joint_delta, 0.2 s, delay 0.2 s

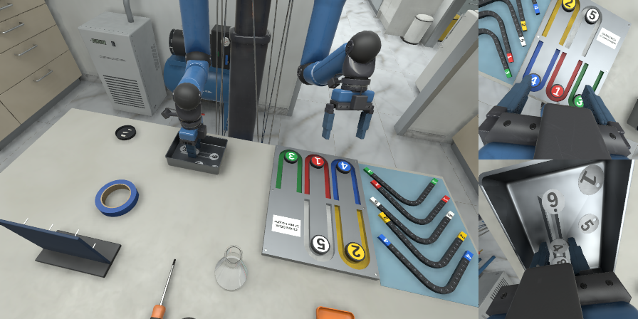R joints 3 -11 117 0 -106 -77, 361 -229 16, 0 0 -100, 96 -26 0, 38. L joints 0 0 136 0 -110 0, 462 216 189, 44 0 -90, 0 -100 0, 94. Torso joints 735. Base. Camera 911 -146 624, -63 9 -77, 7 100 6

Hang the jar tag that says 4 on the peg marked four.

R500500500500501500491 L500500500501500500500
